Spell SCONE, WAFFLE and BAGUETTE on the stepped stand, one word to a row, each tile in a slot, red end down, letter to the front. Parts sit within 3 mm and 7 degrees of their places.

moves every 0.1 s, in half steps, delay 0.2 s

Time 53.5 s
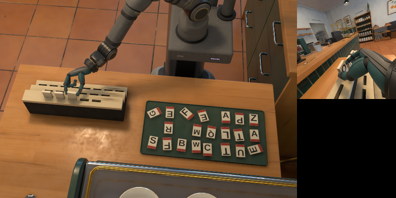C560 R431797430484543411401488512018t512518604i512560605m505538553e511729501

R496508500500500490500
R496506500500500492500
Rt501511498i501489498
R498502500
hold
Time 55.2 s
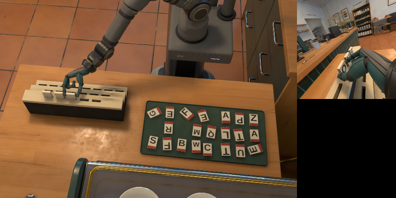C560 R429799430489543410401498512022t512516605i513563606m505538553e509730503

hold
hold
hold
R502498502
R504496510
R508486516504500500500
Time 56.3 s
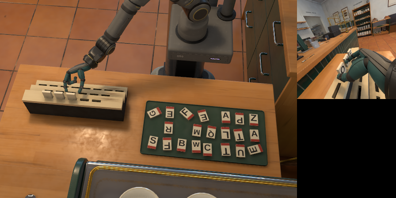C560 R432795433489549413401499512025t512514605i513565606m505538553e513725505

R581452444554494495500m500500504
R592458436556484495500i500499500m500501503
R602462431558470499500
R606472431560458500500
R606480433556448505500
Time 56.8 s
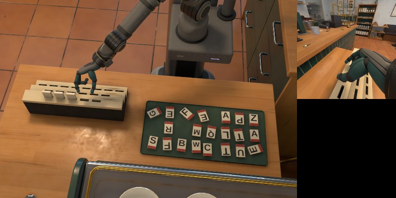C560 R447785424494577437400498508025t513513605i513565606m505536561e532716497

R604488437552442507500
R602494439546438511500
R603500443542434515500
R601504445538432517500
R601508447535430519500
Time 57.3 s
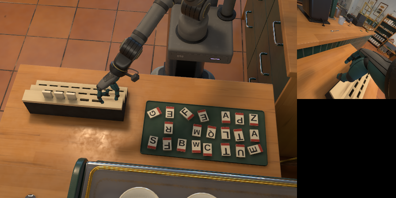C560 R471781411507596475405499469024t513513605i513565606m505537562e537716495

R599510451531430521500
R601514453525428523500
R599516457521428525500
R599520459517426526500
R597522463513426526500
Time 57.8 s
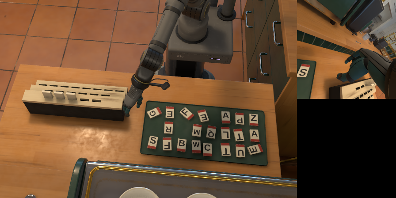C560 R491782402499600500430499429024t513513605i513565606m505537562e540717492

R595524466511426526500e500502498
R593526468507424526500
R591528470503424524500
R591532474499422520500
R589534476496422518500
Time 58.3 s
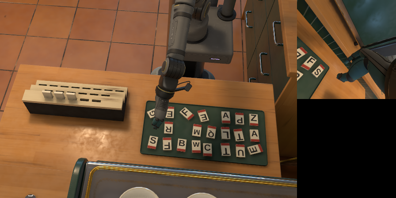C560 R514788393474596504485500401024t513513605i513565606m505537562e541717490

R586538480496422514500
R584540480496420512500
R582542482496420508500
R580544484496418504500
R576548486498418502500
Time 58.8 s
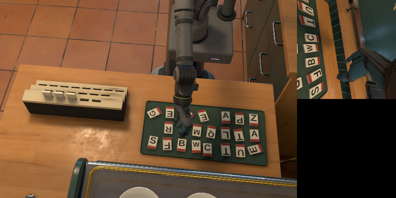C560 R533795387464592483543500410024t513513605i513565606m505537562e536719489

R572550488498418500500
R570554490498420498500
R566562492498420498500
R562568496498426498500
R552572499500436500500
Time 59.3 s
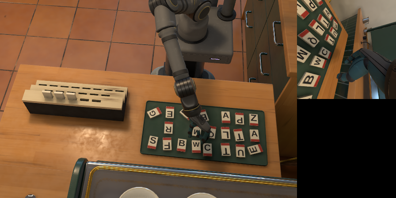C560 R551806384479591464587501451024t513513605i513565606m505537562e517736482

R540566503500454500500
R524552503500474500500
R512534502
R504518502
hold
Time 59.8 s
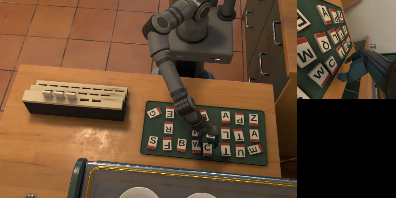C560 R562820383497591458600500492024t513513605i513565606m505537562e513756474

hold
hold
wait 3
R500504504t500499500i500501500
R502510510
R504520514
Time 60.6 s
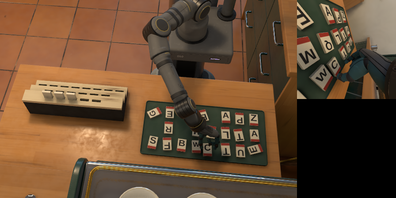C560 R562823383497591458600500493024t513513605i513565606m505537562e513758473

R504524516
R502528514
R500526512
R500522506
R500518502t501500500
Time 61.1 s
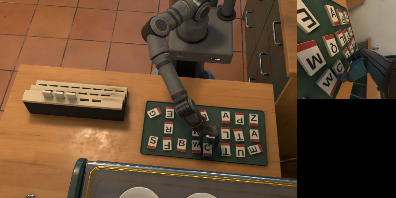C560 R563827386497591458600500493025t513513604i513565606m505537562e512758474

hold
Rt505501501
Rt506501501
Rt507501501
hold
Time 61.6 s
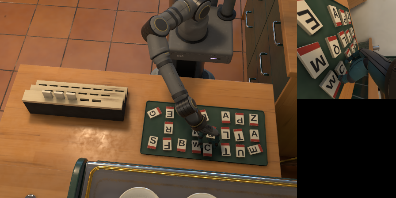C560 R563828387496590457600501493026t509512604i513565606m505537562e512758474

R498512498t508502501i500499500
R498502498t509502501
R498490496
R500478488t510502500
R499470480
R499468478t500501500
R500476482t495499500
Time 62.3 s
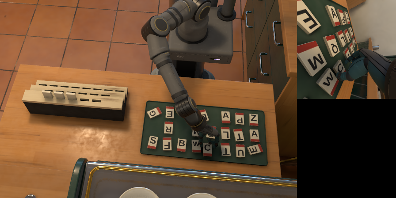C560 R563826386497591458600501493023t517515605i513565606m505537562e512758474

hold
R500494496t496499500
hold
hold
hold
R500504506t500499500i500501500
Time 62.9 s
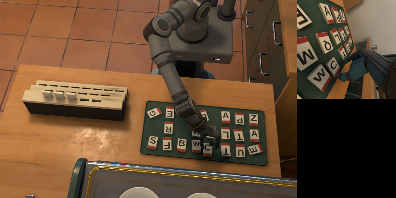C560 R563823383497591458600500493024t513514605i513565606m505537562e513757473

R500512510
R502520516
R502526518
R500528516
R498528510
R498522506
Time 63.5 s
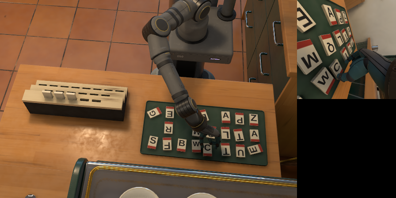C560 R564825385497591458600500493025t513513605i513565606m505537562e512758474

R498516502500498500500
hold
hold
hold
Rt500503500i500496500
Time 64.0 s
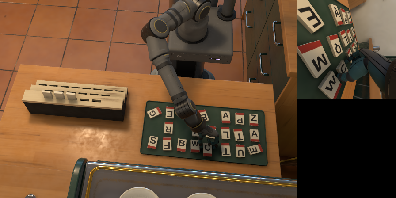C560 R563830387497591458600500494025t513513605i513565606m505537562e511760474

Rt500506500i500494500
hold
Rt500505500i500494500
Rt501506499i501491498
Rt502519495i503479494m500500498
Rt503528490i505471489m500500497
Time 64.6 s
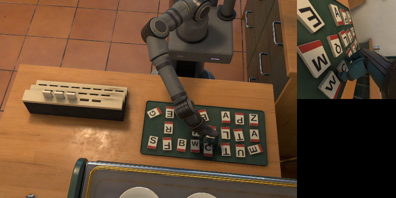C560 R563830387497591458600500494019t512517605i512561606m505537562e511760474

Rt503526491i504476491
Rt503522493i504478493m500500497
R500492498t502513497i503486497
R498482498500504500500t501511498i501489498m500500497
R488464494504512500500t501509498i501491498
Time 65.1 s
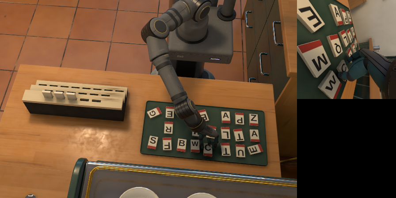C560 R563830386497591458600500494017t513519604i513559605m506537558e511760474

R476450491508524498500t500507499i500492499m500500497
R460442487514540496500
R446442485518556494500t501508499i501492498m500501498e510444518
R432444488522568489500
R422448490524574487500t501508499
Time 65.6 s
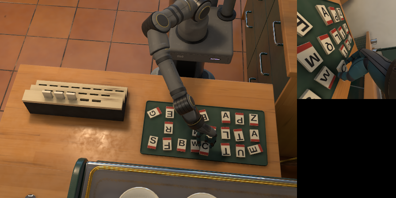C560 R558821385492593464597500477018t512517605i512560606m506537554e512753475

R414452494524578483500t501509499
R410454498521578479500t501511498i501491498
R406458502519578475500i501490498
R402460507517576474500
R398462511515576470500m500500499
